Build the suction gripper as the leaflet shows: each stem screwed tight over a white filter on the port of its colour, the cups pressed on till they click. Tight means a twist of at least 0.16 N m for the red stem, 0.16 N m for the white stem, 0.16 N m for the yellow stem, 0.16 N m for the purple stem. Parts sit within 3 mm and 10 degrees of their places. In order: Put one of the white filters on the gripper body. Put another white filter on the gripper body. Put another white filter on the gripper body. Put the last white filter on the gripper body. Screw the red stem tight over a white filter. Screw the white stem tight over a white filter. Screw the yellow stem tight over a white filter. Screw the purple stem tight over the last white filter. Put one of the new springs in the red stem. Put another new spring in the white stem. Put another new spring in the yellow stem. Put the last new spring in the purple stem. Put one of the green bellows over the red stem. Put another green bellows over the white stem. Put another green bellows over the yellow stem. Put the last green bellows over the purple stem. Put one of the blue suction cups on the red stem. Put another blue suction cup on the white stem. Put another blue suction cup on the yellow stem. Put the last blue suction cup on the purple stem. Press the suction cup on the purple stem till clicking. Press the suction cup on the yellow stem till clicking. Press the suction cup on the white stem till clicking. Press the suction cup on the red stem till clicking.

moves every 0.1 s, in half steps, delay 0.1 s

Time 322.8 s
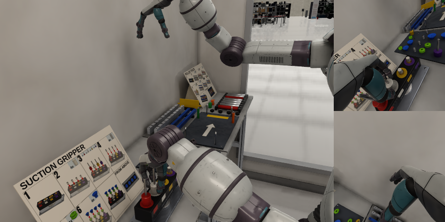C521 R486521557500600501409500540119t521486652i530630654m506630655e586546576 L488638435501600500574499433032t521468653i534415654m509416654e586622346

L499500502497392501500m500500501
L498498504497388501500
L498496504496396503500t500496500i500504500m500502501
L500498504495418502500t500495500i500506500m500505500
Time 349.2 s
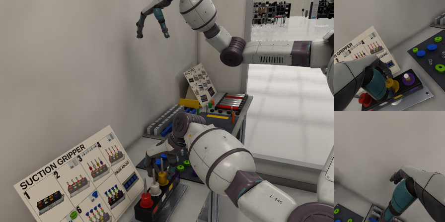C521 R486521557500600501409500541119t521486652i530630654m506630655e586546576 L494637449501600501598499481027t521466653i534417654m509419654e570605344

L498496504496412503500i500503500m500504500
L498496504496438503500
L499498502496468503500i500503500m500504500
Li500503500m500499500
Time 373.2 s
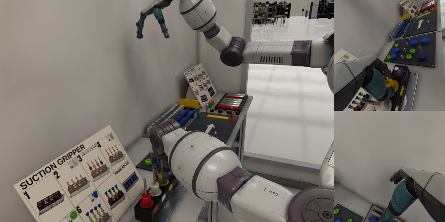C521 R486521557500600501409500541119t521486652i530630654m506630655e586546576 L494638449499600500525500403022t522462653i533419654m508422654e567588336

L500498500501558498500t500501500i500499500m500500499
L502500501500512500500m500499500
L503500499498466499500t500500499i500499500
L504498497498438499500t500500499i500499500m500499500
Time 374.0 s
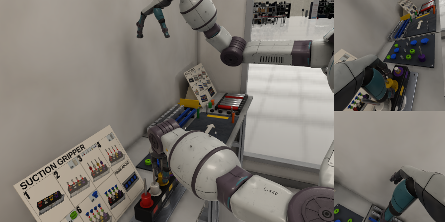C521 R486521557500600501409500540119t521486652i530630654m506630655e586546576 L494638449501600500544500410028t521466653i533416654m508418654e569587333

L497496501500422504500i500501500m500501500
L500498500498416504500t500501500m500499500
L502498501499408502500
L499500502499400502500
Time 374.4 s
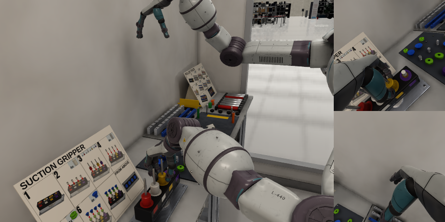C521 R486521557500600501409500541119t521486652i530630654m506630655e586546576 L494638449501600500589499455029t521466652i533416654m508417654e571596337

L498500504496392503500t500501501i500499500m501499501
L498498504495404502500t500498501m501503501
L500498504495428502500t500497500
L499498502495456502500t500495500m500505500
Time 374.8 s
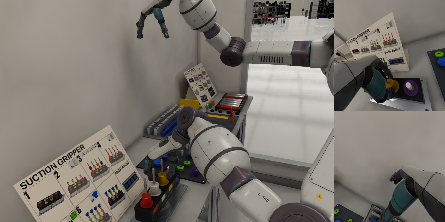C521 R486521558500600501409500541119t521486652i530630654m506630655e586546576 L494638449501600501597499523030t521467653i533416654m509418655e567612354

L499498502496480503500t501500500m500506500
L498498499497506501500t501498500m500501500
L498500499499528502500t502487497i500506499m500505498
L500500500500560500500t502477494i499510498m499508496
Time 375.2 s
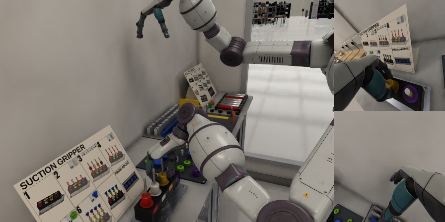C521 R486521558500600501409500540119t521486652i530630654m506630655e586546576 L494637449500600500594500533028t521467654i533415654m509421655e567613357

L500500500500592500500t502476493i499510498m499509496e522426401
L499500497502606501500t501476492i499508498m499511495
L499500497504606500500t502474491i499510497m500512495
L498500499505598498500t501474491e506412434
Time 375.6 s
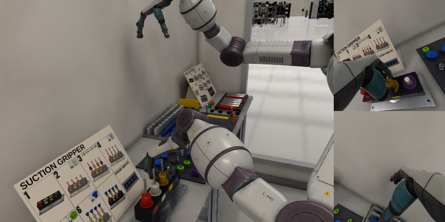C521 R486520557500600501409500540119t521486652i530630654m506630655e586546576 L494638449499600497594500467022t523462653i534419654m508422654e570596337

L498498499505586498500m500513494
L498498499505578498500
L500498500505576498500
L500498500505576498500
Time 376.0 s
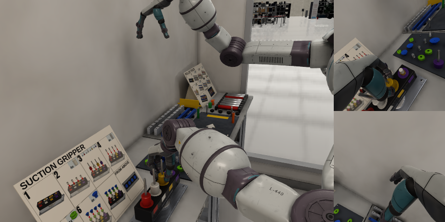C521 R486521558500600501409500541119t521486652i530630654m506630655e586547576 L494638449499600498563499422021t523462653i534419654m508422654e570586332

L500498500504574497500
L502498501501572498500t500487496i499506498m500507497
L502498501501572498500t500501500i500501500m500501500
Li500499500m500501500
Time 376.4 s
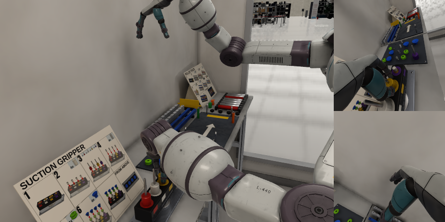C521 R486521557500600501409500541119t521486652i530630654m506630655e586546576 L494638449499600500507500400022t522462653i534418654m508421654e564588338

L502498501500492500500t500501500m500500499
L503500499498452499500i500499500m500499500
L504500497498430499500t501500500i500499500
L503500499499420502500t501500500i500498500m500499500e536510471
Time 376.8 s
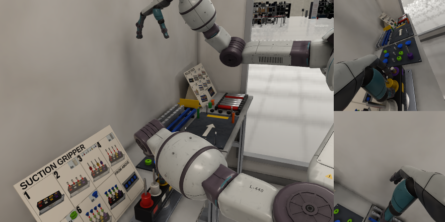C521 R486521558500600501409500540119t521486652i530630654m506630655e586546576 L494638449500600500510500401026t521465653i534417654m508419654e565587337

L500500500499418502500e537530483
L500502500499420502500m500500499
L497498501500420504500i500501500
L501498503500416504500i500502500
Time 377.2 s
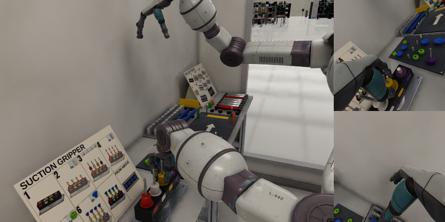C521 R486521558500600501409500541119t521486652i530630654m506630655e586546576 L494638449501600500568499427028t522465653i534416654m508418654e572592333

L501498503499410502500i500503500
L499496502497402501500t500501500i500502500m500499500
L496500503496394503500
L498498504496398505500t499501500i499499500m501502500
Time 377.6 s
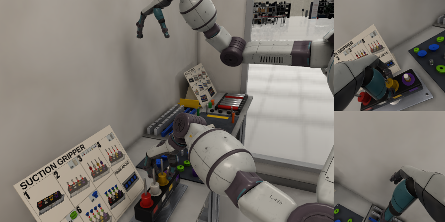C521 R486521557500600501409500541119t521486652i530630654m506630655e586546576 L494638449501600501597499475027t522465653i534417654m508418654e571601340

L498498504496418503500m501504500
L499496502495444502500
L500498500495472502500i500499500m500504500
Lt500497500i500501500m500501500
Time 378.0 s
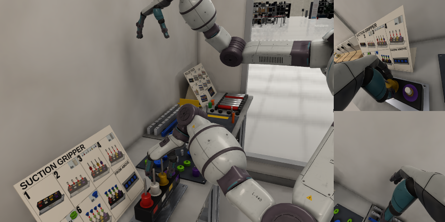C521 R486521558500600501409500541119t521486652i530630654m506630655e586546576 L494638450501600501594499533028t521467653i533417654m509420654e568615357

Lt501486497i500506499m499505498
Lt501483496i499507498m499506497
L498500499500508500500t501488497i500504499m499505498
L498500499500526500500t501487496i499504499m500506498
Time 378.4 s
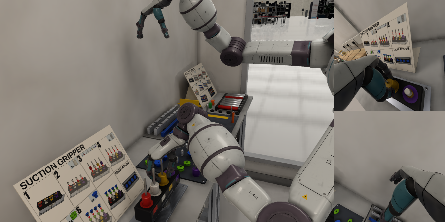C521 R486521557500600501409500541119t521486652i530630654m506630655e586546576 L494638449500600500593500537023t522464653i533419654m509422654e567616359

L496500498500552500500t501484495i499506498m500507497
L496500498502582501500t501481494i499507498m500508497
L496500498504602500500t501478494i499508498m500509497e523416393
L499500497504608500500t500475492i499510497m500509496
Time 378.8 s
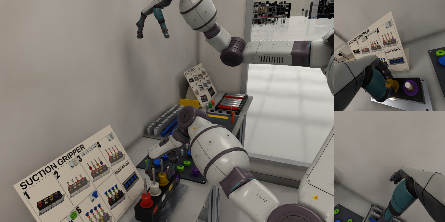C521 R486521558500600501409500540119t521486652i530630654m506630655e586546576 L494638449500600498600500502022t523464653i533420653m508423653e570609349

L498500499504602500500t497474491i499511497m500509496e507404423
L499500502505592498500t494476491i499513496
L501498503505584498500
L502498505505580498500
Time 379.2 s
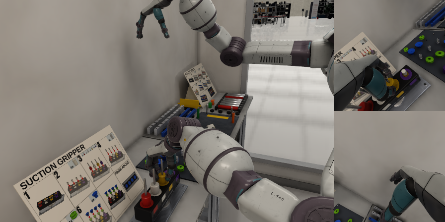C521 R486521557500600501409500540119t521486652i530630654m506630655e586546576 L494638448500600498576499435020t527461652i533417654m508426652e571591333

L504498506505578498500t492478492i498516496m501505498
L507496508505578498500t495478492i498519495
L511496510503578499500t498486496i499512497m500501500
L513498509501576498500t505500500i500503499m500499500
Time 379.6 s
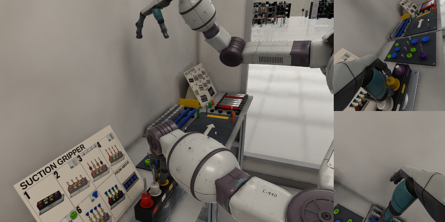C521 R485521557500600501409500541119t521486652i530630654m506630655e586546576 L492638448499600500524501403015t519458651i533415655m508431651e566588336

L513498509501554498500t505502501i500500499m500497501
L514498507499506497500t503502500m500495501
L515498505499462497500t501501500i501500500m500494502
L516496503498436499500t501501500i500499500m500493502
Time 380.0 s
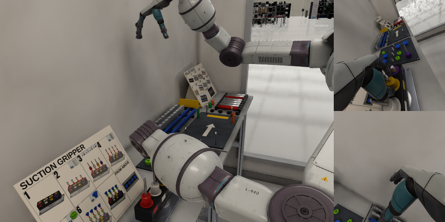C521 R485521558501600501409500541119t521486652i530630654m506630655e586546576 L492638449499600500504500400018t523462652i533414654m507433650e565589337

L515498505500426500500m501493502e536508471
L513500506500422500500m501494501e539534484
L508500506500420500500e529536494
L506500505500420500500t501499499i500501500e519532503
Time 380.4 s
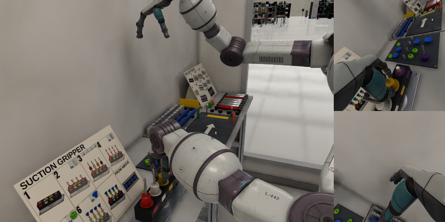C521 R486521557500600501409500540119t521486652i530630654m506630655e586546576 L493638449500600500548500412024t524464652i533413654m507425652e570591334

L505500504499418502500t501498499i500502500e512542517
L503500504499412502500t501497499i500503500m500502500
L501500503499404502500t498503501i500500501m501495502
L501498503496396503500
